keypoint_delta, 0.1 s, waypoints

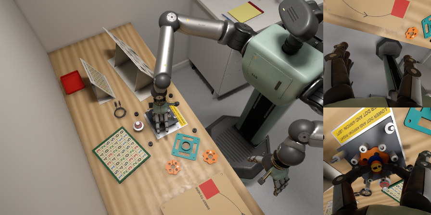R -45 1142 634, 1 100 1, 8 0 -100, 21, tips 0 -21 129, 23 97 134, 0 17 131, -23 103 128. L 367 945 256, 0 100 0, -60 0 80, 126, tips 0 76 145, 23 -74 147, 0 -74 147, -23 -74 147. Base. Camera 1222, -3 86 51, 100 4 0

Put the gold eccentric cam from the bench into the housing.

R501503501500500484497500513t500503499i500504496m500496499r500499501 L500500500500501500500499500 B500500500
